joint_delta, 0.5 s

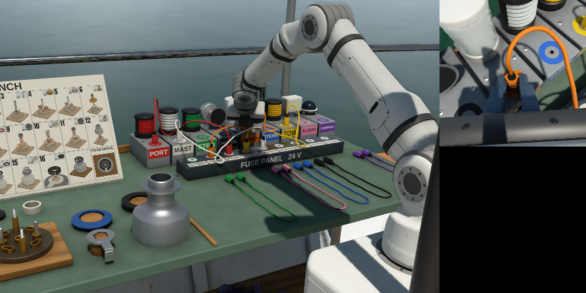R joints -2 49 80 -65 28 -89, 827 -73 935, 58 -40 -71, -58 -82 0, 16. Torso joints 497. Camera -517 771 1429, 82 -46 -34, -48 -88 3

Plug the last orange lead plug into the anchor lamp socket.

R500498502500500500512
